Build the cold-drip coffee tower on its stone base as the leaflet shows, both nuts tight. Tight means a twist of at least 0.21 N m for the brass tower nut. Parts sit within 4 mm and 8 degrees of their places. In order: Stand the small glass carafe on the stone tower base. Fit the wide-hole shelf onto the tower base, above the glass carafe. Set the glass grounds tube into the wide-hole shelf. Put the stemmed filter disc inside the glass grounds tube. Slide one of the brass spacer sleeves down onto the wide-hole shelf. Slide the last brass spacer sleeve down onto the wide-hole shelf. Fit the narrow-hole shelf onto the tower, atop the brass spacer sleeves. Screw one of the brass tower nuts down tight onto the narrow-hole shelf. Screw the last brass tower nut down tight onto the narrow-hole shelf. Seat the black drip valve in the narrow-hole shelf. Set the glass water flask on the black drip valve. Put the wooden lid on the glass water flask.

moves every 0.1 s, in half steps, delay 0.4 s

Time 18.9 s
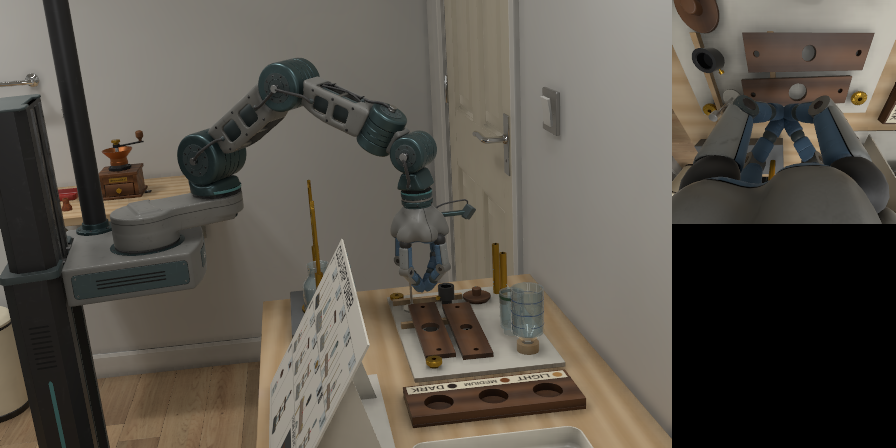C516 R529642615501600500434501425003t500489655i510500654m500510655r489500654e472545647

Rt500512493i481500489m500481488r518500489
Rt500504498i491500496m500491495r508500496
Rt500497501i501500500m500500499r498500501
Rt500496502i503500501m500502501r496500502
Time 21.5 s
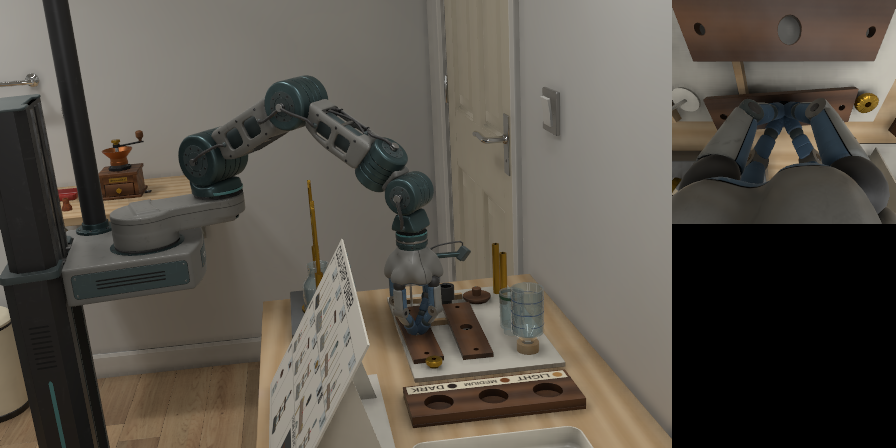C516 R523656607500600500435500424001t500490658i512500659m500510659r489500659e473551640

hold
R500496498t500499499i498500498m500498498r502500498
R502492494504500500500t500480502i518500501m500519501r482500501
R504490492506500500500t500460501i540500500m500534500r465500500
R506494490508500500500t500460499i545500499m500545499r459500499
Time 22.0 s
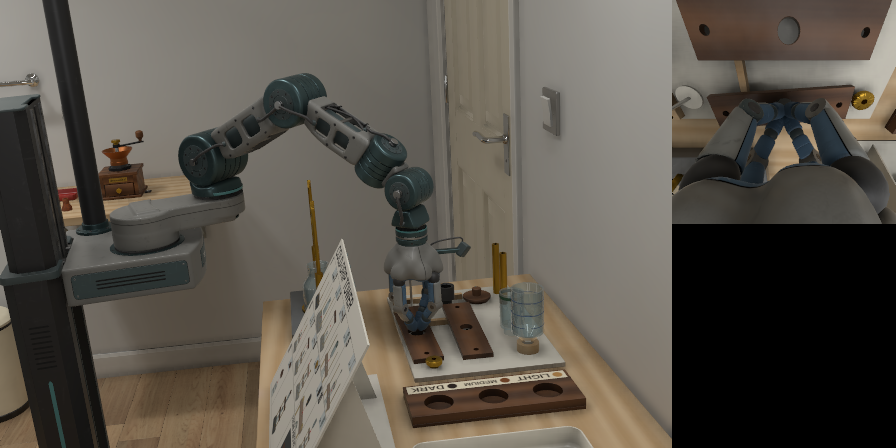C516 R523655607500600500435500424001t500490658i511500658m500510659r489500659e473550641

R504496492508500500500t500471498i533500498m500535498r466500498
R504496490508500500500t500485498
R502496492506500500500m500508499r491500499
hold
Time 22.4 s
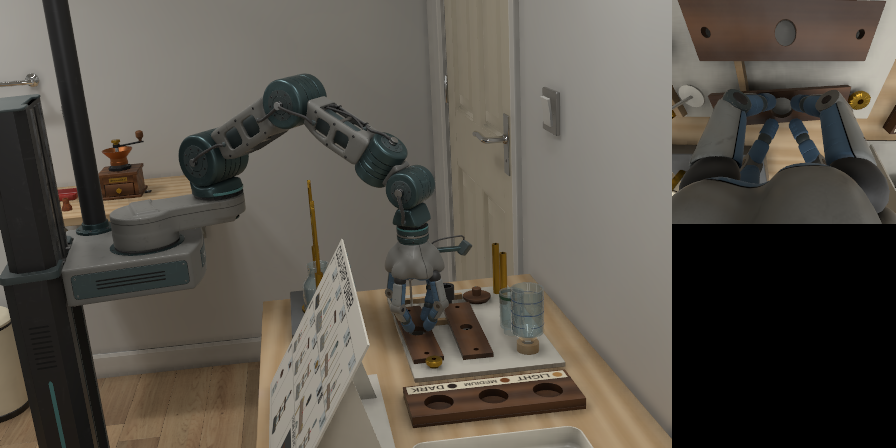C516 R524653606499600503435502424048t500463660i534500660m500531660r468500660e473550639

hold
Rt500501500i499500500
hold
hold
